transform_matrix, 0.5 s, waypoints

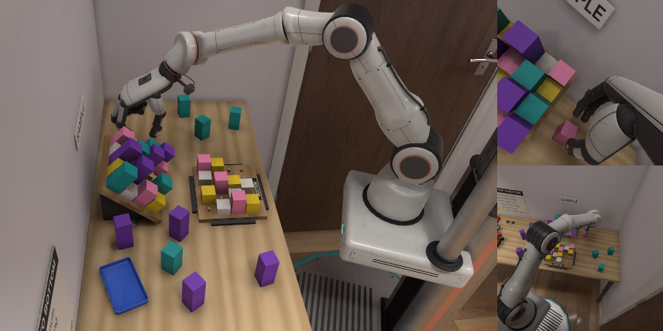R 802 -20 92, 2 1 -100, 91 41 2, 46, tips 21 33 177, 34 100 178, 9 100 178, -14 57 94, -30 55 84. Base. Camera 381 932 892, 8 -75 -66, -97 -20 12
matrix: -0.412 0.911 0.018 0.802 0.911 0.412 0.010 -0.020 0.001 0.021 -1.000 0.092; gripper: 0.046; thumb: 0.021 0.033 0.177; index: 0.034 0.100 0.178; middle: 0.009 0.100 0.178; ring: -0.014 0.057 0.094; little: -0.030 0.055 0.084
base: 0.000 0.000 0.000

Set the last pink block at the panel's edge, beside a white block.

matrix: -0.403 0.915 0.021 0.804 0.915 0.402 0.013 -0.015 0.003 0.024 -1.000 0.066; thumb: 0.021 0.034 0.177; index: 0.034 0.099 0.178; middle: 0.009 0.099 0.178
